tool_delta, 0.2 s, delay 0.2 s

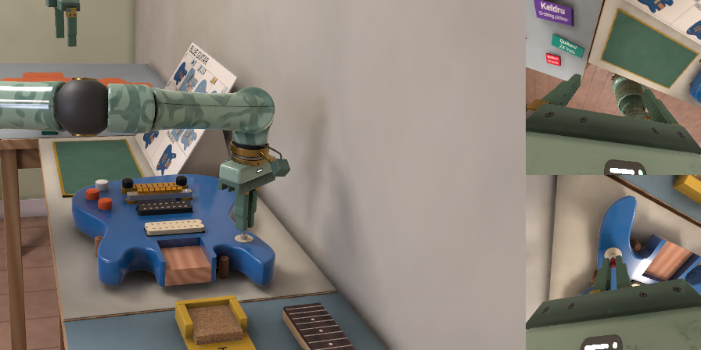R 3 538 1233, 0 100 0, -59 0 -81, 10. L -479 335 1864, 0 100 0, 47 0 -88, 110. Base. Camera 627, 2 34 94, 100 -7 0

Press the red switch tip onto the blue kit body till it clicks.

R500500505500500500490 L500500500 B500500500
